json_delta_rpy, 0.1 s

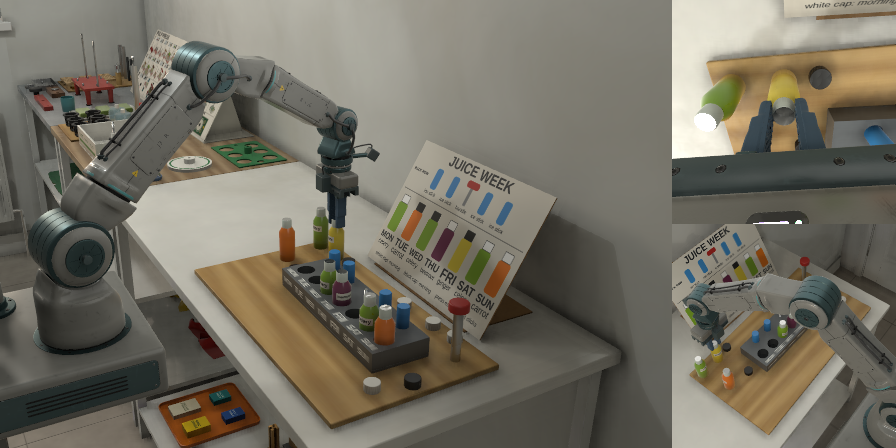R 645 129 947, 1 0 -100, 1 -100 0, 21. Base. Camera -107 -1207 1576, 45 80 -38, 87 -49 1

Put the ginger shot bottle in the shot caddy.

{"arm": {"position": {"x": -0.7, "y": -0.5, "z": 1.7}, "grip": 0.00}}
